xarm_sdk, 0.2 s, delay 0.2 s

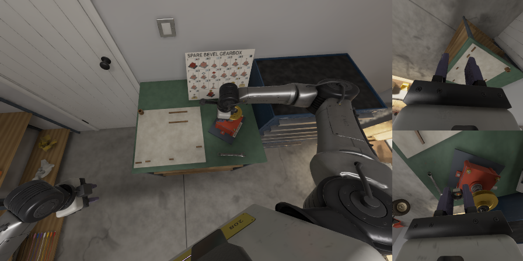R 426 -285 1036, 0 1 -100, 84 -55 0, 23. L 360 330 1098, 0 0 -100, 100 -4 0, 36. Base. Head -28 68. Camera 210 -27 1628, 33 -18 -93, -47 -88 0
right.set_servo_cartesian([425.7, -284.6, 1035.8, -179.7, -0.4, 56.7])
right.set_gripper_position(205)
left.set_servo_cartesian([359.9, 330.1, 1098.1, -179.9, 0.2, 87.4])
left.set_gripper_position(324)
base.move(0.0, 0.0, 0.0)
head.move(-28.4, 68.0)

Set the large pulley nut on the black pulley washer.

right.set_servo_cartesian([431.1, -366.3, 1075.8, -179.8, 0.0, 39.5])
right.set_gripper_position(116)
left.set_servo_cartesian([360.2, 329.9, 1097.9, -179.9, 0.1, 87.4])
head.move(-28.2, 68.0)
